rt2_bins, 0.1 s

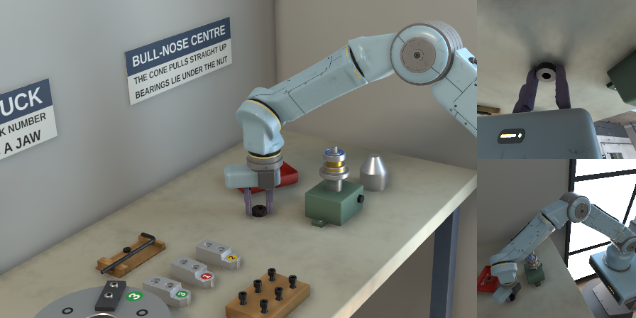R 671 50 15, 0 0 -100, -78 -63 0, 28. Camera -92 1119 680, 56 -73 -39, -80 -59 -5

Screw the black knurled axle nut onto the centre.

0 128 128 133 128 128 129 255
